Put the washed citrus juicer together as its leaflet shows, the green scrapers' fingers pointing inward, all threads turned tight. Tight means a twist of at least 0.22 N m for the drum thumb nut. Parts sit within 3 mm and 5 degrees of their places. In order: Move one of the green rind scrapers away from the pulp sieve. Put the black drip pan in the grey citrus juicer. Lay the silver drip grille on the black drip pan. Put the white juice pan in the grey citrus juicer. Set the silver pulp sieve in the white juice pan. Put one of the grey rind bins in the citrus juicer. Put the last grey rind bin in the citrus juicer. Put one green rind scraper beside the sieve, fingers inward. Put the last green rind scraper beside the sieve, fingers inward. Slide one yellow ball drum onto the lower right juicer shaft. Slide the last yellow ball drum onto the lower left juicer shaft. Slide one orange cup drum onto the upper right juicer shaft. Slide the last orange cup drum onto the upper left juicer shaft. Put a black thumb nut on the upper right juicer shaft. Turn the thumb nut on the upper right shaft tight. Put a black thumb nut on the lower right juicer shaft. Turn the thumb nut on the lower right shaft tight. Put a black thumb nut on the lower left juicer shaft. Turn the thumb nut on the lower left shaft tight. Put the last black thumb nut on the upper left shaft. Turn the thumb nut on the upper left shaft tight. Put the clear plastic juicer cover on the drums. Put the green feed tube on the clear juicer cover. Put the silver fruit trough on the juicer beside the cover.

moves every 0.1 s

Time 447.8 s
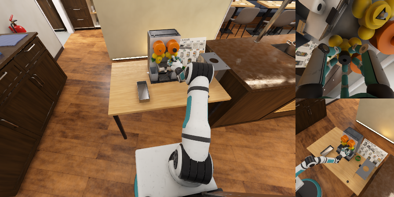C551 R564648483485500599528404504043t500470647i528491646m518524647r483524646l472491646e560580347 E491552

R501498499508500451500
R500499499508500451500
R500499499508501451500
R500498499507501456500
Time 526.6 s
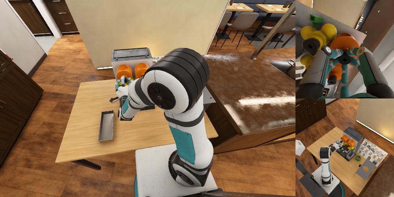C551 R467625387484500599550414508027t500479645i520494646m513518645r487518646l479494646e519538292 E491552

hold
hold
R501498500497500522500
R501498500493500543500
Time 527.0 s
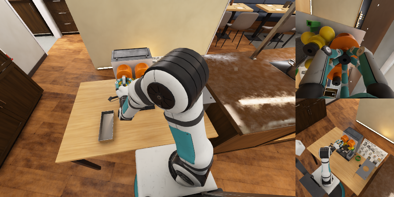C551 R467625387484500599569428511027t500479645i520494646m513518645r487518646l479494646e519538292 E491552

R501498499492500550500
R501499499492500550500
R501499500492500550500
R501499500492500550500
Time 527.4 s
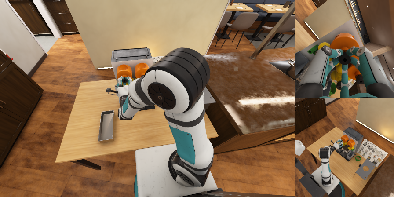C551 R467625387484500599598488515027t500479645i520494646m513518645r487518646l479494646e519538292 E491552

R501499499493500550500
R500499499493500550500
R500499500492500550500
R500499500492500550500
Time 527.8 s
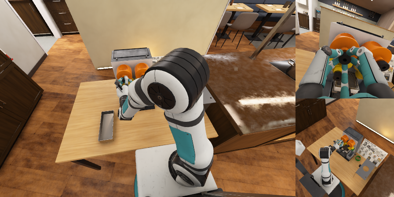C551 R467625387485500599572569511027t500479645i520494646m513518645r487518646l480494645e519538292 E491552

R500499499492500550500
R500499499492500551500
R500499500492500551500
R500499499493500550500
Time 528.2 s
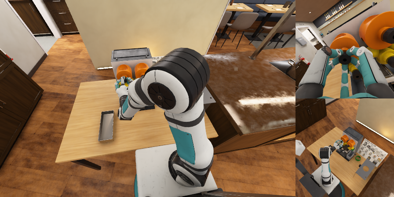C551 R467625388485500599503600500027t500479645i520494646m513518645r487518646l480494645e519538292 E491552

R500499499493500550500
R500499500492499550500
R500499499492499550500
R500499499492500550500
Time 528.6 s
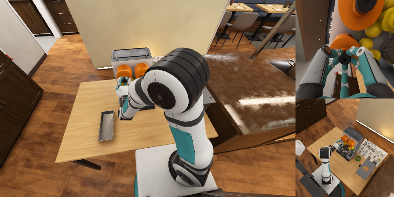C551 R467625387484500599433573489027t500479645i520493646m513517645r487518645l480494645e519538292 E491552

R499499499492500550500
R499499499492500550500t499519489i476509484m479480483r519477480
R500499499492500550500
R500499499492500550500
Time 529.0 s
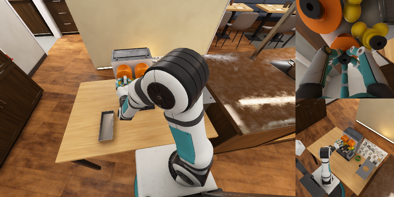C551 R467625388485500599401504485027t500479645i520494646m513517646r487518645l480494645e518538292 E491552

R500498499493499550500
R500498499493499550500
R500498499492500550500
R500498499492500550500
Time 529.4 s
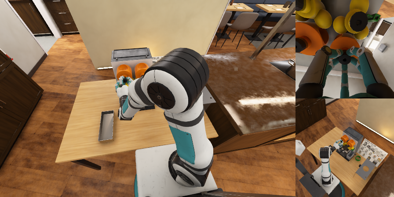C551 R467625388485500599427433489027t500479645i520494646m513517646r487517645l480493645e519538292 E491552

R500498499492500551500
R500498499492500551500
R500498500493500550500
R500498500493500546500
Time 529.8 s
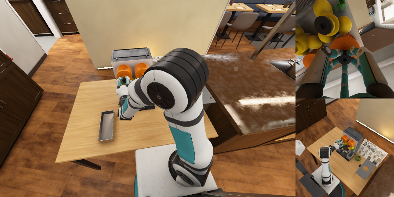C551 R467625388485500599494400499027t500479645i520494646m513517646r487517645l479493645e518538292 E491552

R500498499496499529500
hold
R500498499500500501500
hold
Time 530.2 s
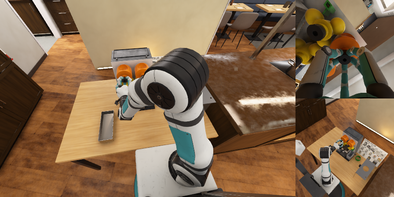C551 R467625388485500599511401502027t500479645i520494646m513517646r487517645l479493645e519538292 E491552

hold
Rt499515492i482507489m485484488r515482486l522505487
Rt500505498i493503497m494495497r506494496l508502496
Rt500499500i501500500m500500501r500500501l500500501
Rm500501500r500501500l500500499
Rt500500499m500501499l500500499
Rt500500499i501500499m501501499r500501499l500500499
R501499500t500498499i503499499m502502499r499502499l499500499
Rt500495500i507498500m503505500r498505500l496499500
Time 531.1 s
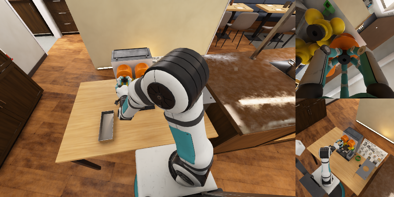C551 R467625388485500599511401502033t500476646i522493645m514519645r484520646l476492646e519538292 E491552

Rt500494501i506498501m503504501l495498501
Rt500496501
Rm501502501
Rl499500500
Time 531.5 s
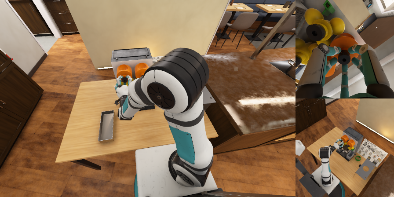C551 R467625388484500599511401502043t500470646i528491646m517523646r483524646l472490647e519538292 E491552

R502498500501500497500m501501500
R502498500504500479500
R501499499506500460500
R501499499507500452500
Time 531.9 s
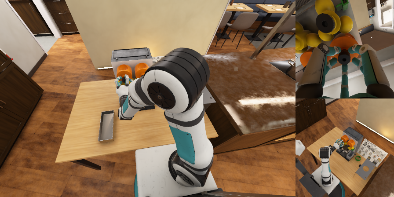C551 R467625388484500599470405495043t500470646i528491646m518524646r483524646l471491646e519538292 E491552

R501499499508500450500
R502499499508500450500
R501499499508500450500
R501499500508500450500
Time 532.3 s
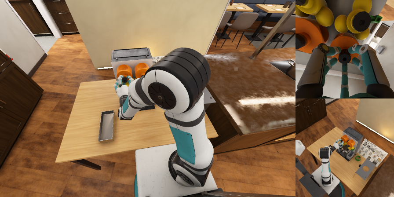C551 R467625388484500599412454486043t500470646i528491646m518524646r483524646l471491646e519538292 E491552

R501499500508500450500
R501499499508500450500
R501499499508500450500
R501499499508500450500
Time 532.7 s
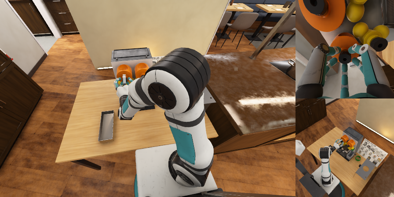C551 R467625388484500599406530485043t500470646i528491646m518524646r483524646l471491646e519538292 E491552

R501499500508500450500
R501499500508500450500
R502499499509500450500
R502499499509500450500
